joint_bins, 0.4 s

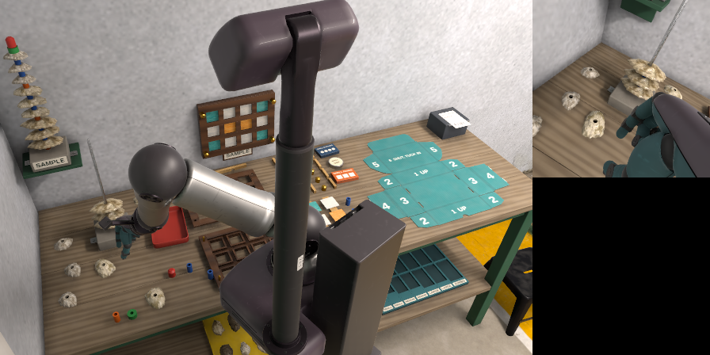R joints -65 51 -41 117 -26 -18 93, 501 238 152, 7 31 -95, 97 -23 0, 19, tips 15 22 125, 15 69 126, 6 44 74, -10 40 66, -21 40 59. Torso joints 810. Base. Camera -425 540 1152, 57 -52 -64, -67 -74 1

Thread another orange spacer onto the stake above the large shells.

75 167 127 118 186 149 147 29 128 131 129 128 132 129 129 128 128 128 129 128 128 127 129 128 128 128 128
